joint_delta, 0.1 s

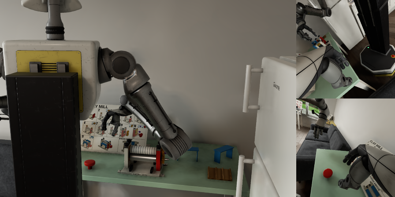R joints -4 35 -20 140 49 -69 4, 414 -148 216, -6 32 -95, 71 68 18, 55, tips 13 15 134, 26 86 136, 7 87 135, -11 43 71. L joints 14 59 -35 120 89 -74 -68, 402 268 132, 0 0 -100, 34 94 0, 36, tips 14 -25 134, 26 -77 136, 6 -77 135, -11 -43 71. Torso joints 924. Base. Camera -1052 -299 707, 98 -3 -21, -3 -100 1

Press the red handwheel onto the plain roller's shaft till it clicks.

R534463419496391462477501t500500500i500500500r500500500 L500500500500501500499501t500500500r500499499 B500500500
